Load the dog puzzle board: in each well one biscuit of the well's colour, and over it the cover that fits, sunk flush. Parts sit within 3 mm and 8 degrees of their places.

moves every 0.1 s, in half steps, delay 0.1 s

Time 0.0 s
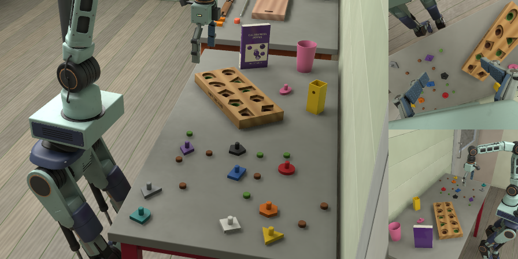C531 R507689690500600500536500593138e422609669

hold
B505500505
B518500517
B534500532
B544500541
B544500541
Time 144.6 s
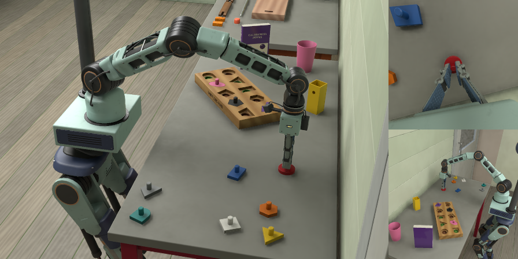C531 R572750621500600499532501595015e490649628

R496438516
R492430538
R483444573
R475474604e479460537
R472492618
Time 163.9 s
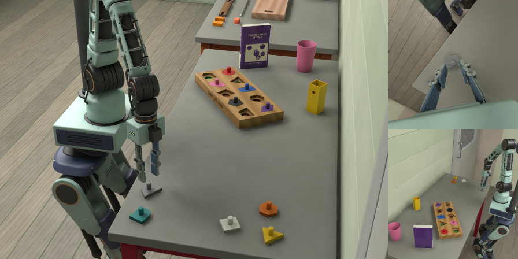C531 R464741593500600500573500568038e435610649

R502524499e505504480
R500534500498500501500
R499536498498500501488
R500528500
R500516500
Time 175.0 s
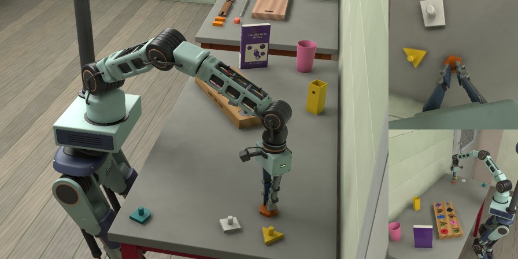C531 R552750570500600499457501590015e479651611

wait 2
R500482500
R501460504
R501436520
R500426546e484458525
R501444581e483448538
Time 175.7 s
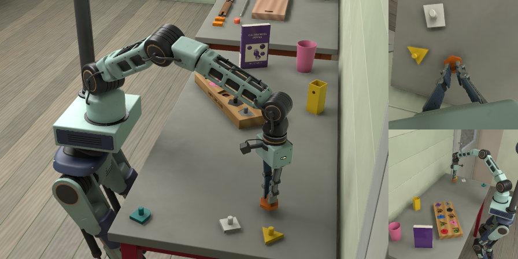C531 R552743571501600499457501590015e478647613

R503472609e489448549
R506488627501502502500e492452554
R506494629e496460553
R505496625e497466551
R504496629e497470551
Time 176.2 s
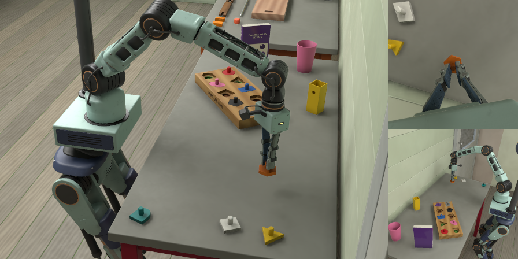C531 R553734600500600499458501591015e474634626

R504494628e499476548
R504496628
R505496625
R506494627
R506494627
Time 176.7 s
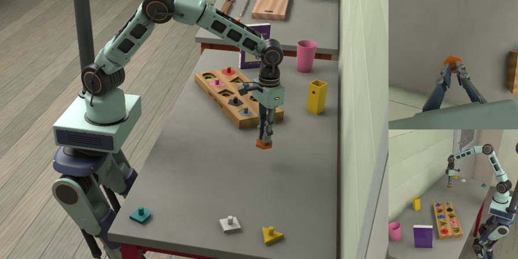C531 R555733635500600499458501591015e474627640

R506496627
R505496625
R505494625
R506494627
R505496625
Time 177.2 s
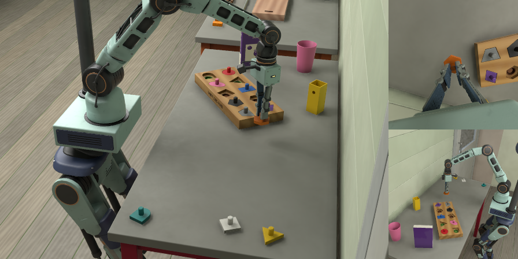C531 R556731670500600499458501591015e478626654

R506496627
R505496625
R505496625
R505498623
R506512610502502499500e530532548
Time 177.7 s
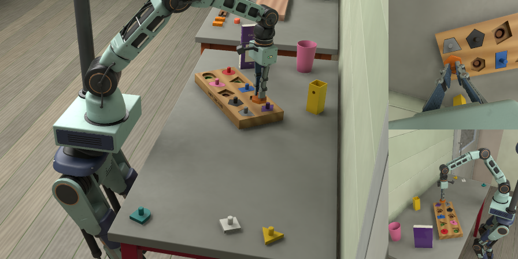C531 R558730706500600499458501591015e484630669

R503530593
R503540555
R502538522
R501522502
hold
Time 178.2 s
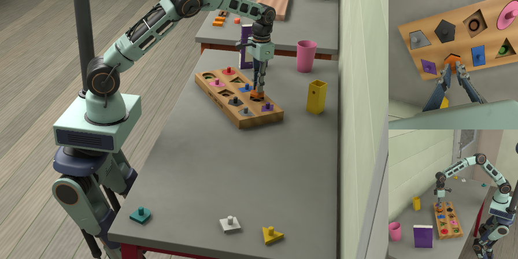C531 R559738726500600499459501591015e491638679

hold
R500500500
hold
R500504500500498500500
R500508500498496501500
R500510500
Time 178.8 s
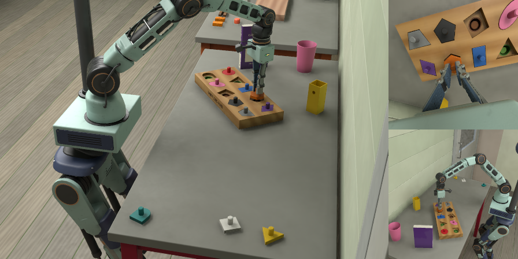C531 R559739726500600500459500591015e491638679

R500510500
R500510500
R500510500
R500508500
R500508500
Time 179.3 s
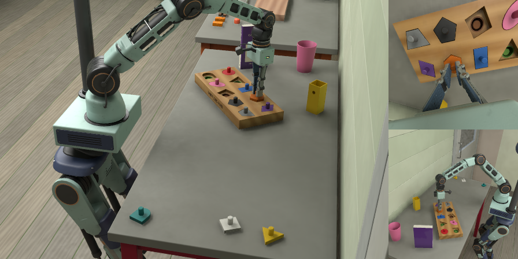C531 R559741726500600499457501590015e492639679

R500508500
R500508500
hold
R500502500
hold
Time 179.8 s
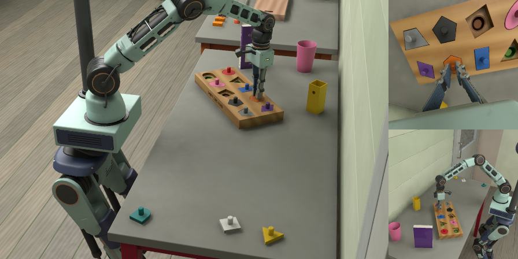C531 R559743726500600499457501590015e492640679

hold
R500502500500500500511
hold
hold
hold
hold
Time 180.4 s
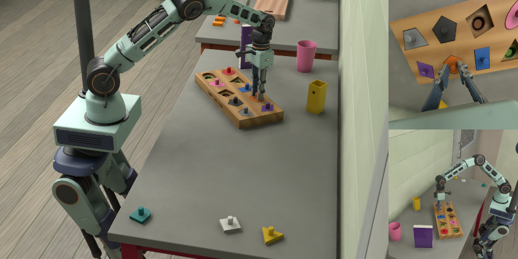C531 R559744726500600499457501590026e492640679

hold
R500482500
R499462498
R498434494
R497418482500500500512
R490430447500502500500
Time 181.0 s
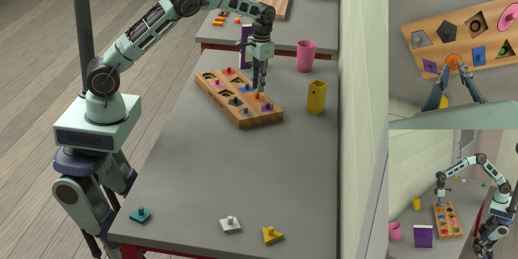C531 R559733725500600499457501590026e490637679

R481460410500504500500
R477484388500504500500
R476502382501504502500
R475512378501504502500
R475512380500506500500
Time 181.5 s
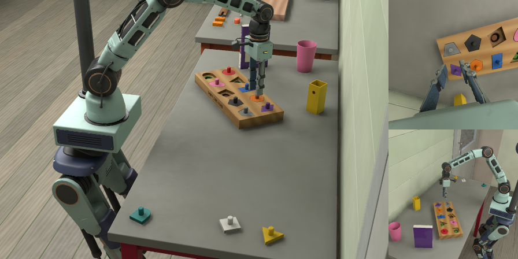C531 R554726701501600500460501592038e479625666

R475510380498506501500e466480451
R476510382499506502500
R477512380499506502500
R476510382500506500500
R475510380500506500500
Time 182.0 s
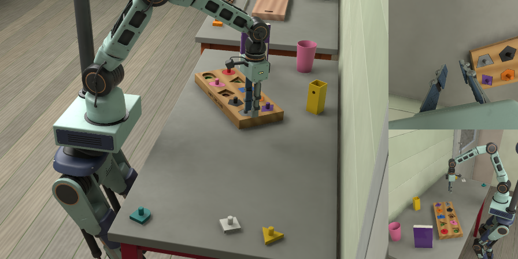C531 R546729665500600500466500594038e469620654

R475510380498506501500
R475510378498506501500
R476510382500506500500
R475510380498506501500
R477512378498506501500
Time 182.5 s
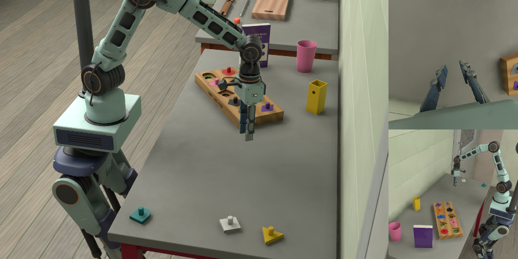C531 R539732632500600500471500596038e463619644

R478510382500506500500
R476510384500506500500
R475510380498506501500
R476510382498506501500
R475510380498506501500
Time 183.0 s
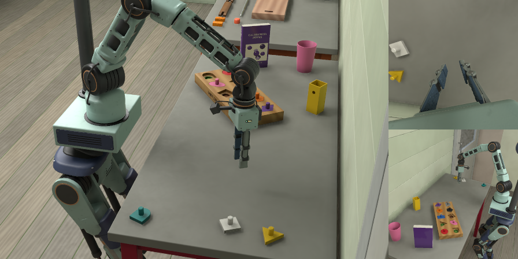C531 R532735599500600500476500597038e462622633

R475510380498506501500e497530443
R475510380
R477510380499504498500
R480512389499504498500
R481514408498504501500
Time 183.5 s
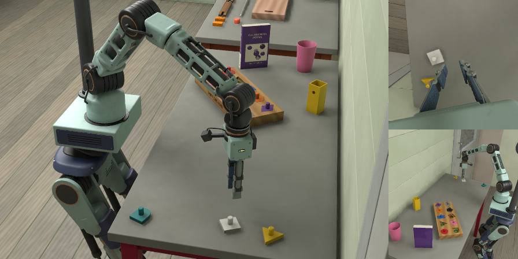C531 R525737566500600501481499598038e462631617

R486516433
R491518459
R498512484
hold
hold
